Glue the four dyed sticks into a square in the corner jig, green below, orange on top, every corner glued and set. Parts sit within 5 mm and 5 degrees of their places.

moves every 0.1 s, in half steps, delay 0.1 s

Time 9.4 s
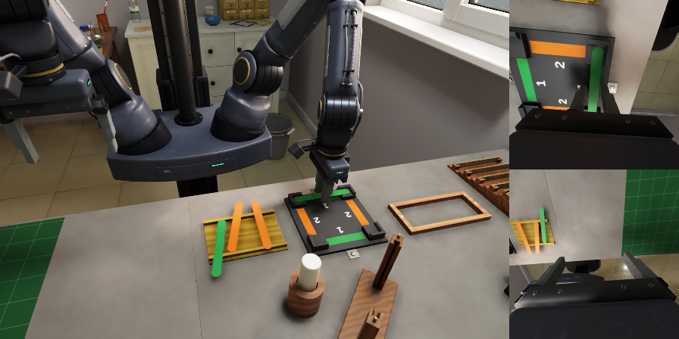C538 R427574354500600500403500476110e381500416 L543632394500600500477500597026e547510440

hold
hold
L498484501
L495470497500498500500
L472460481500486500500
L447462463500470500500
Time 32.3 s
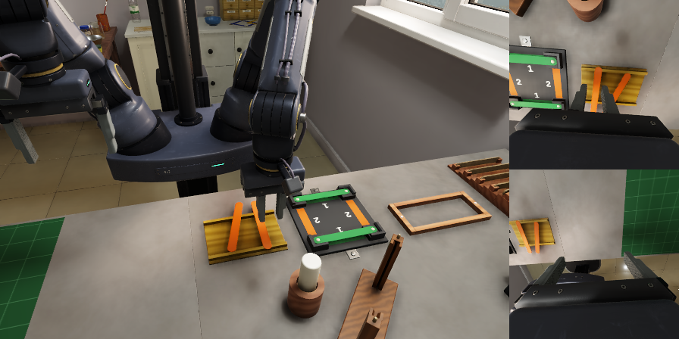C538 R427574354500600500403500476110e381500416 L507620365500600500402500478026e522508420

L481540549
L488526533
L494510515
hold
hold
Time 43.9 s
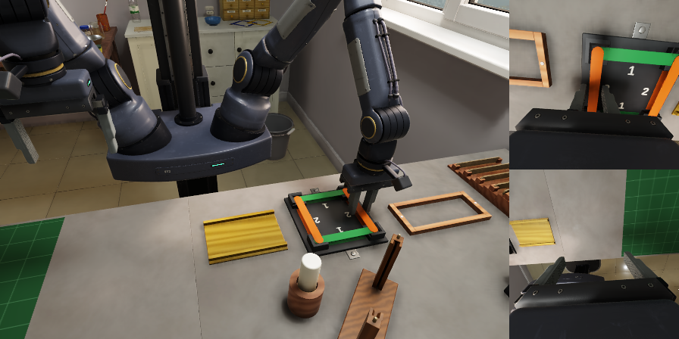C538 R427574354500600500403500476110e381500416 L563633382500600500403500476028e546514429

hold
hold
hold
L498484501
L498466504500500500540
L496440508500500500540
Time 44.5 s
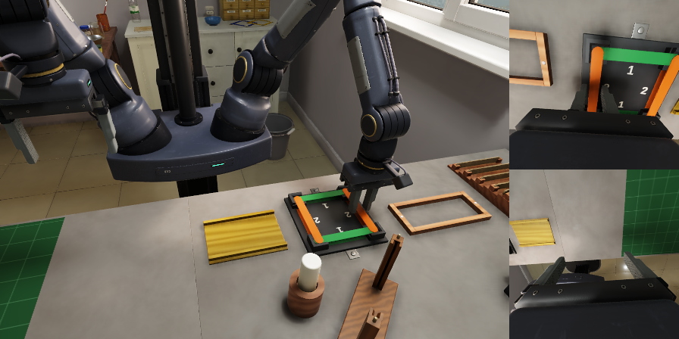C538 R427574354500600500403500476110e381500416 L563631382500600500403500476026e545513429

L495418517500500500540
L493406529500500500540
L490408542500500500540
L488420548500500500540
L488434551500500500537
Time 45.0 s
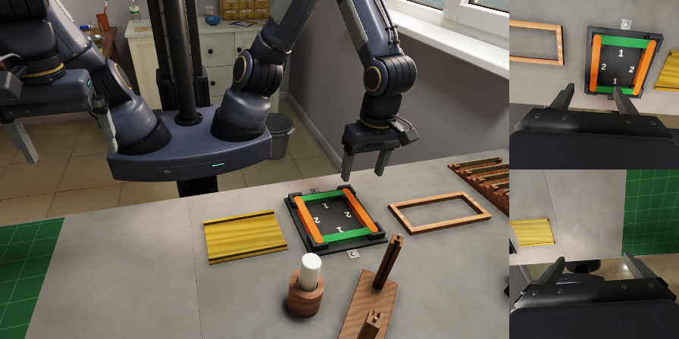C538 R427574354500600500403500476110e381500416 L561607390500600500403500476088e537503449

L490452542
L491472528
L494486512
hold
L500500503
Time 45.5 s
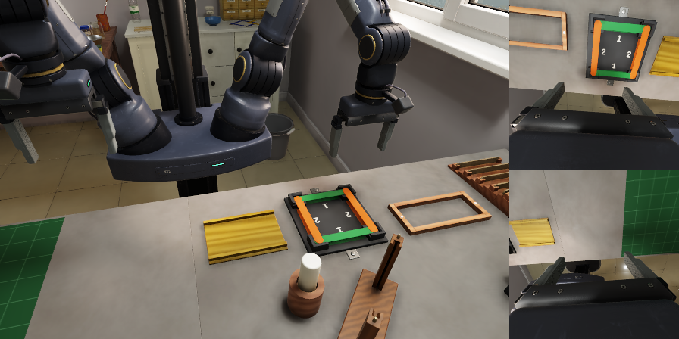C538 R427574354500600500403500476110e381500415 L559600396500600500403500476110e534500458

hold
hold
hold
hold
hold
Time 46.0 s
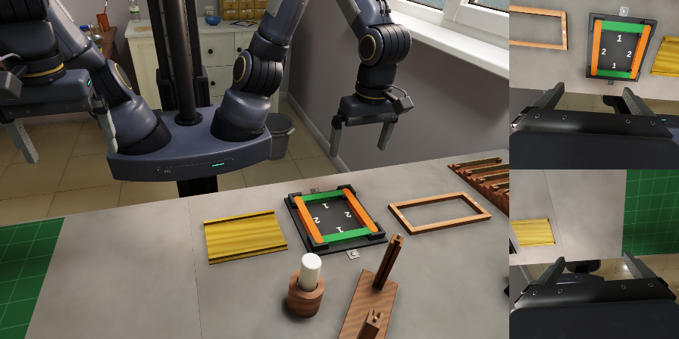C538 R427574354500600500403500476110e381500415 L559600396500600500403500476110e534500458

hold
hold
hold
hold
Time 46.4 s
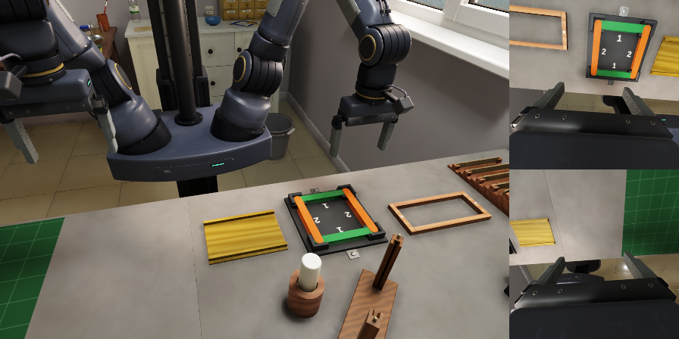C538 R427574354500600500403500476110e381500415 L559600396500600500403500476110e534500458

hold
hold
hold
hold
hold
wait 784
done
